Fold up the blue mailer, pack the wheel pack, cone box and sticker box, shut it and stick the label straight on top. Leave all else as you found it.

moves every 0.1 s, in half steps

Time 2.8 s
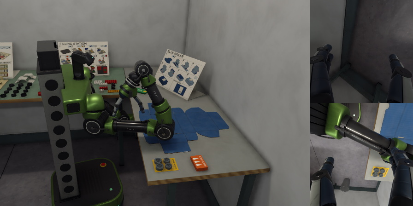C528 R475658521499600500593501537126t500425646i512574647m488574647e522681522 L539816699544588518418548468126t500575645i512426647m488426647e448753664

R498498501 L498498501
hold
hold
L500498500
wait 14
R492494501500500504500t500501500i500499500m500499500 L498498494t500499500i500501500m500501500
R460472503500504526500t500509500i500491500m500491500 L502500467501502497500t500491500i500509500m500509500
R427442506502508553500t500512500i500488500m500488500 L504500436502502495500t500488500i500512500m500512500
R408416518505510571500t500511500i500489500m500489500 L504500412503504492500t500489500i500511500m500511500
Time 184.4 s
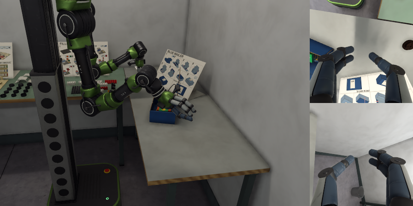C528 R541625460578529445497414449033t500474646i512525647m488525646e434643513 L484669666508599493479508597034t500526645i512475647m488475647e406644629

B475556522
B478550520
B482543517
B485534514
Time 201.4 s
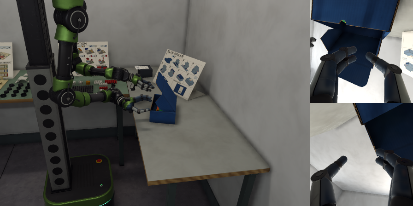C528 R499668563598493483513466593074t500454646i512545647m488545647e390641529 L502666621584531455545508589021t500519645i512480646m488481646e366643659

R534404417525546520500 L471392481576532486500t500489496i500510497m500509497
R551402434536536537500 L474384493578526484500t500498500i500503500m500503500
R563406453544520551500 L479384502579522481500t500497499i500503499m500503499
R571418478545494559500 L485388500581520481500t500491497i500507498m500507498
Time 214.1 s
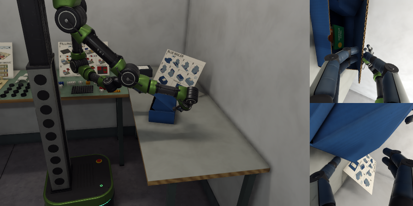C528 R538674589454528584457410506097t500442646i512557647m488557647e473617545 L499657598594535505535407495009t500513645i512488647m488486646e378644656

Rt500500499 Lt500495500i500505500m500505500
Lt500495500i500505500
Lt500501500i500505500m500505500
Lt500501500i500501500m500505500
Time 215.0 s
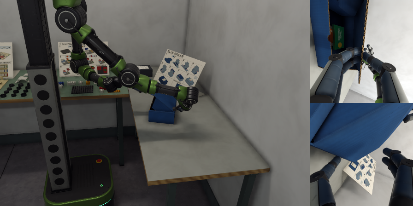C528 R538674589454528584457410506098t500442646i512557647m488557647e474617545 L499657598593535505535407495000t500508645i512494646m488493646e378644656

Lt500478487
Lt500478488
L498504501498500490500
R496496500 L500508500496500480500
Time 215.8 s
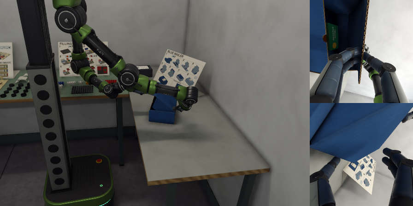C528 R538674589454528584457410506099t500441646i512557647m488557647e473617545 L499658597599517503517401498000t500508644i512494646m488493646e380644654

L514514498496500474500
L516514498496500474500
Rt500503500 L519516499497500475500
Rt500505501 L518518497498500479500
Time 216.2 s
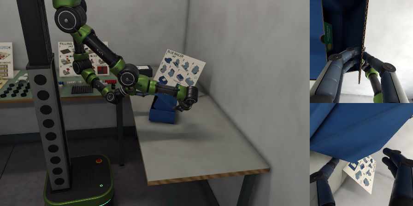C528 R538674589455529584456410507101t500438645i512557647m488557647e473618545 L501660597600501503501400500000t500508644i512494646m488494645e385644649

L521520498497500482500
Rt500506501 L523520497498500484500
Rt500507501 L523522497498500486500
Rt500508501 L523524497499500487500
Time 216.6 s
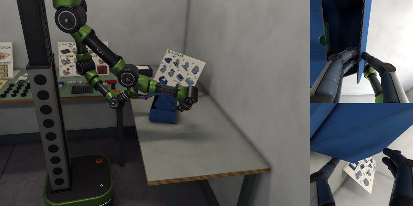C528 R538674589455529584456411507100t500439645i512557647m488557647e473618545 L504663596600491503491400501000t500507644i512493647m488494646e392643644

Rt500508501 L523526497498500490500
L521522498499500492500t500480489i500521489
Rt500508502 L515516500
Rt500508502 L509508501
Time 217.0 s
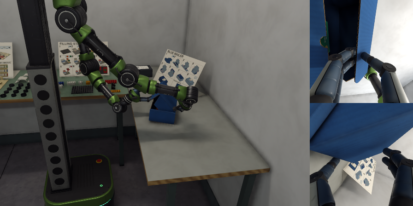C528 R538674589455529584456410507099t500440645i512557647m488557647e473618545 L507666596599485503485401502000t500507644i512491648m488493646e400641638

Rt500509502
Lt500480490i500523487
hold
Lt500485493i500518491m500513493
R490500502t500510502 L504506500501500508500t500495498i500506497m500505498
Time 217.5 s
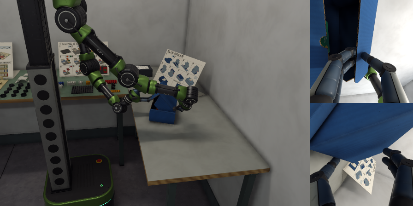C528 R538674589455529584456411507099t500441645i512557647m488557647e473618545 L507666596599485503485401502000t500507644i512491648m488493646e401640637

R488500503 L504510500503502514500t500501500i500499500m500499500
R486500502t500510501 L504510500503502518500t500502500i500498500m500498500
L503510501505502522500t500501500i500501499m500500499
R488498503499498503500 L501508502503504525500t500501500i500500499m500500499
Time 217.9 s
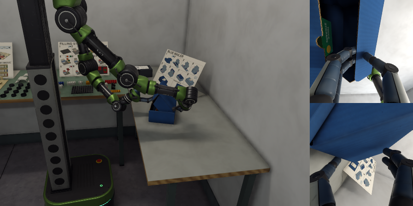C528 R537674589454528584456410507097t500443646i512557647m488557647e472619545 L507668596600494502494400501006t500512644i512487649m488490647e397642640

R491496504498496501500 L501508504506506530500t500504500i500494498m500494499
R491498504498494501500 L500508504505508533500t500508501i500492498m500491499
R491498504497494499500t500508501 L500506504505508535500i500495498
R491498504495492498500t500507501 L497504503503510535500t500509501i500493499m500491500
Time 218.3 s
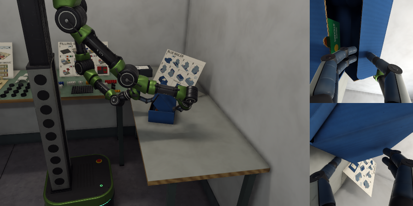C528 R537674589452530583455411507096t500444646i512557647m488557647e472618545 L507670596599512497512401498022t500521645i512481646m488482646e390643646

R491496504494490496500 L495504504504510537500t500508501i500497500m500496500
R491496506492486497500t500506501 L495506504504508537500t500507500i500499500
R491498506491486495500 L495506504503508535500t500506500i500498500m500498500
R491498506491486495500t500505501 L495508504503508533500
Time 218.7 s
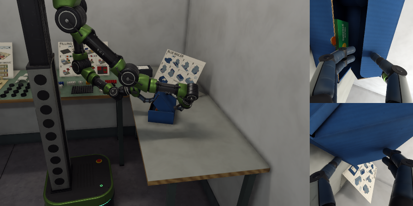C528 R536674589448536578451413507096t500444646i512557647m488557647e473617547 L507671596594532493532405496036t500531645i512478646m488478646e383644652

R491498506491486493500 L496508506501508534500
R491498506491486495500 L494510507500508532500t500499500
R491498506491486493500t500504500 L493510505501508530500i500496500m500496500
R491500504491488493500 L493514503502506525500t500498500i500497500
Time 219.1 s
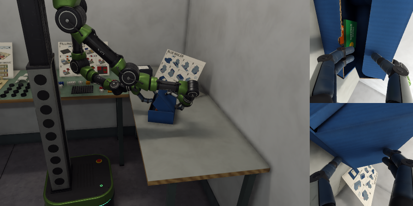C528 R536675589444542571447416508096t500444646i512557647m488557647e473617548 L505673597587549489548413493040t500532645i512475646m488475646e380644654

R489500504489486489500 L493516503501504519500t500497500
R489500504489486489500t500503501 L493518503502502514500t500497501
R489500504487486490500 L493520503503500512500t500501501i500496500m500496500
R491500504490488491500 L495524504501500502500t500503501
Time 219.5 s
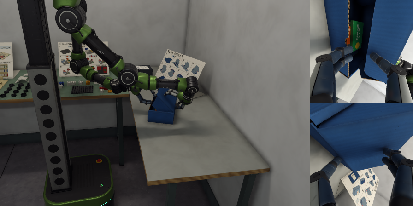C528 R535675590442550564440420509096t500443646i512557647m488557647e472619550 L504676597582556488555417492041t500529646i512472646m488471647e379644655

R493502503493492492500t500502500 L497528503499500492500
R493502503493494494500 L499532503497500482500t500503500
R494502502494494496500 L498534501496500480500t500503500i500496501
Rt500502500 L502528499498500486500i500492502m500492502
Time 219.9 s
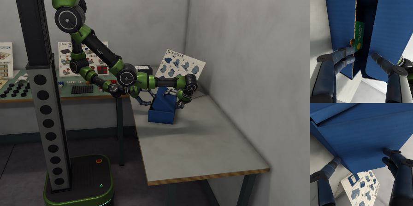C528 R534675590442555560437423509097t500442645i512557647m488557647e470620552 L503679598587547487546412494036t500532646i512480643m488480643e379644655

Li500488504m500488504
Li500484505m500484505
Li500481505m500481505
Li500478505m500478505
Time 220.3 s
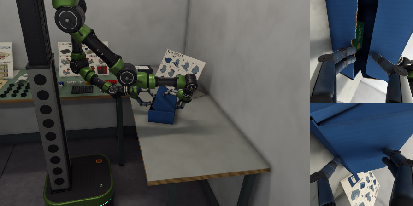C528 R534675590442556559436423509097t500442645i512557647m488557647e471619552 L503680598588545487545411494035t500533646i512480644m488481643e380644654

Lt500499500i500476505m500476505
Rt500502501 Lt500499500i500490502m500472506
Li500505499m500469506
Lt500499500i500501499m500479506
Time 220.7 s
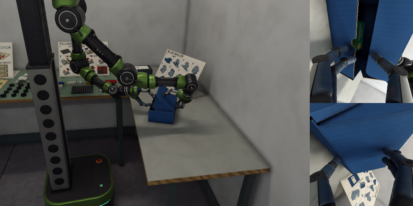C528 R534675590442556559436424509098t500442646i512557647m488557647e471619552 L503680598588545487545411494042t500532645i512464648m488481643e380644654

R493502499500502496500t500502500 L503508501503502501500t500494499i500504498m500489504
R488504498497506488500t500502500 L499504503503504501500t500489497i500506498m500496502
R484506498497506482500 L499504503t500485496i500510498m500499502
R483506500496504480500t500501500 L499506503502502499500t500486496i500511498m500504501
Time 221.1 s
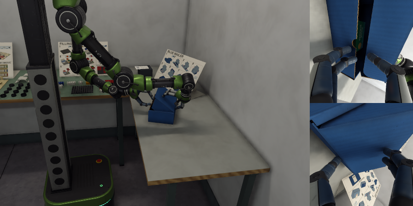C528 R534676589448561560431429512097t500443645i512557647m488557647e466624551 L503680598588546485545411493025t500520642i512471646m488484643e379644655

R486504502497500482500 L498508501t500486496i500512498m500506500
R488504503498500484500 L498510501t500493499i500508499m500502501
R490504502497500486500 L498508501500500500500t500502502i500503500m500496502
R490506502497500488500 L496508501t500503503i500500501m500498502
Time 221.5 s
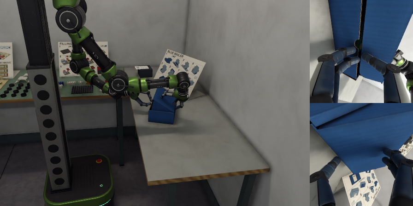C528 R533677590454567559424436513098t500442645i512557647m488557647e459629551 L503682598588545485544411492009t500511640i512479644m488490642e379644655

R490506502497500488500 L496508501t500505503i500498501m500495503
R490506502497500488500t500501501 L496510501t500506503i500497501m500493503
R490506502497500488500 L498510501t500506503m500492504
R492506501497500488500 L497506499t500504502m500499501
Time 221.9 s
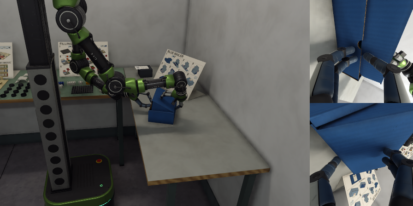C528 R532678590459571558420442514098t500442646i512557646m488557647e455631552 L502684598588545485545411492016t500514643i512477645m488484646e379644655

R492506501498500486500t500501500 L496504500t500499500i500503499m500504499
R494506502497500488500 Lt500494498i500507498m500508497
Li500506499m500506498
Lt500509504i500498502m500494502
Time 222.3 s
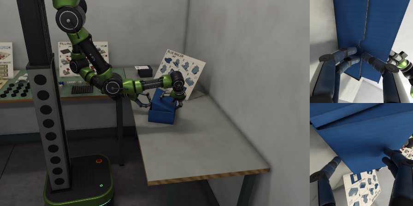C528 R532678590463574557416447515098t500443646i512558646m488557647e451633552 L502684598588545485545411492006t500509641i512482644m488490644e379644655

Li500500502
R498498501i500498501 Lt500512505i500500502
Lt500510503
Lt500509502
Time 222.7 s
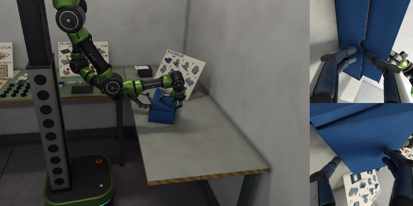C528 R532678590463574557417447515098t500442646i512557647m488557647e452633552 L501684598588545485545411492018t500517645i512481647m488482646e379644655

Ri500498500 Lt500509502
hold
Lt500507502
Rt500501500
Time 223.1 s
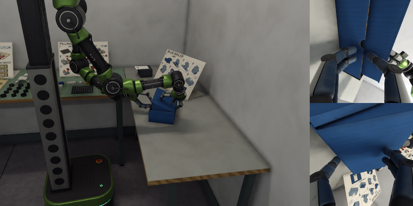C528 R532678590463574557417447515098t500442646i512557647m488557647e452633552 L501684598588545485545411492022t500520645i512481647m488482646e379644655

hold
R496504500501500497500 L502496499
R496506500500500494500 L497496499t500504501
R496508500499498492500 L487492501
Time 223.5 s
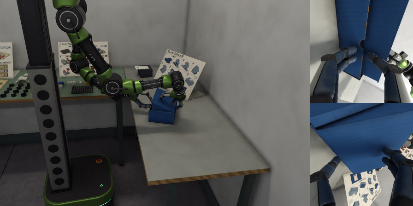C528 R532679590465574557416448515098t500442645i512558646m488557647e451633551 L501684598588545485545411492022t500521646i512481647m488482646e379644655

R496508500498498490500 L475488503
R496506500497500488500t500501500 L468486506
R494506500498500486500i500497501 L468486506t500502501
R494506500497500482500 L468486506t500497499
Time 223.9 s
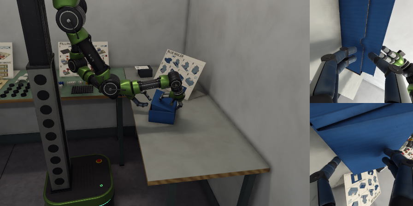C528 R532680589469577556413454515098t500442645i512558646m488557647e448635551 L496682599588546485545411492025t500524647i512481647m488482646e375644658

R492510501497500475500 L470484506t500496499
R490512502495500472500i500496501 L472482505t500496499
R488512503494500470500t500499500 L474484504
R488512503494500470500 L474484504
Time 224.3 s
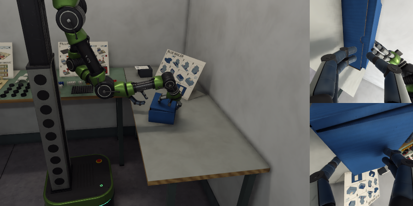C528 R531682590481582554407468516098t500442645i512557647m488557647e440638551 L492679600588545485545411492021t500520646i512481647m488482646e372644661

R490510502496500474500 L475486503
R494508502497500482500i500497500
R496504501 L492494501
hold
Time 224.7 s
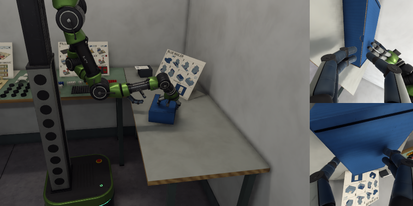C528 R530683590489584553404477516098t500442645i512556647m488557647e434640551 L489678600588545485545411492021t500520646i512481647m488482646e370643663

Ri500498500
Ri500499500
R498502501
R498506501
R498508501
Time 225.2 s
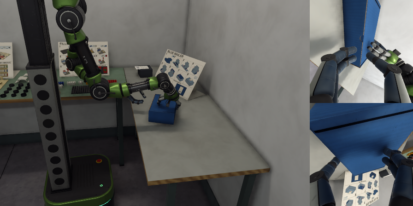C528 R530683590489584553404478516098t500442645i512556646m488557647e434640551 L489678600588545485545411492021t500520646i512481647m488482646e370643663

R498508501
R498508501
hold
R496508501
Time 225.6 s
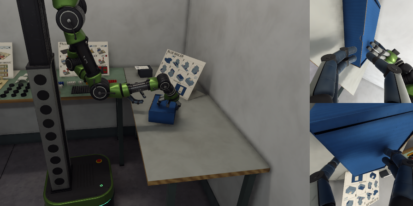C528 R530684590489584553404477516098t500442645i512557646m488557647e434640551 L489678600588545485545411492021t500520646i512481647m488482646e370643663

hold
hold
R498502501 L503486544479482502500t500502500i500498500m500497500
R499494498i500497502 L506474586457462506500
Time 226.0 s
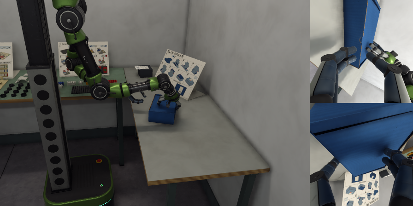C528 R530684590489584553404477516098t500442645i512558646m488557647e435640551 L490678601588545486545411495022t500520646i512481647m488481646e369643663

R502472484 L507464620441446509500t500502500
R504446473 L504464628437442510500
R506426478i500499500 L498466630439440509500
R507426495i500501499 L497466631439438509500
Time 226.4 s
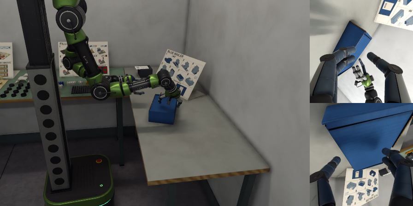C528 R531676586490584553404478517097t500442645i512555648m488557647e435640550 L491671625588547499543422546026t500522646i512479647m488479646e364642665

R505446507i500502499 L494468630437438510500
L492472630437438508500
L488474632437438508500
L487476633438438506500
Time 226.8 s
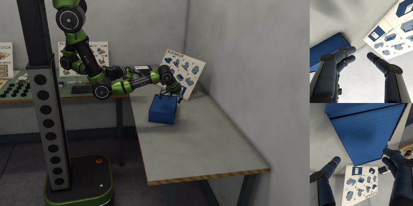C528 R532671587490584553404478517098t500442645i512557647m488557647e437639551 L489667648584554511522449583026t500522646i512479647m488479646e360642664

L482478632438438506500
L479480631437438504500
L478484632438440501500
L476486633439440499500
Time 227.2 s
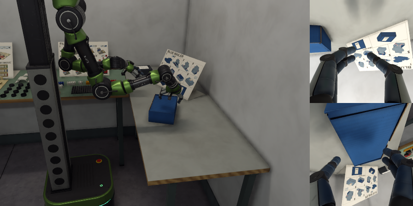C528 R532671587490584553404478517098t500442645i512557647m488557647e437639551 L486664668578560517495479598026t500522646i512479647m488479646e359642658

L474490633440442496500
L472492634441444493500
L469498633445446492500
L467502632446448489500
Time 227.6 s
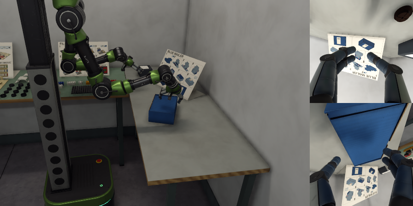C528 R532671587490584553404478517098t500442645i512557647m488557647e437639551 L481664694574564520460518590026t500522646i512479647m488479646e363643652

L467504632447450487500
L464508631448452484500
L462514632449454482500
L459520629451458481500
